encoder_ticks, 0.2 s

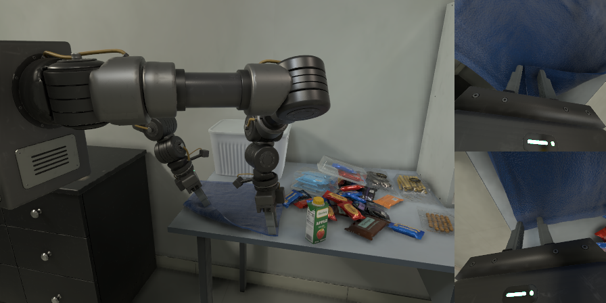R joints 92 60 -123 104 -65 -14 34, 436 -489 724, 3 -17 -99, 99 15 0, 28. L joints 80 -23 -112 63 -47 -17 -56, 499 -237 728, 30 -36 -88, -77 -64 0, 32. Torso joints 647. Camera -309 -697 1197, 86 40 -31, 41 -91 -2
3099,2736,653,3237,1303,1885,2436,28,2958,1786,777,2770,1511,1851,1416,32,647

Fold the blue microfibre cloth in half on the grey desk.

3095,2729,652,3226,1304,1889,2433,18,2959,1785,778,2771,1510,1850,1418,22,646
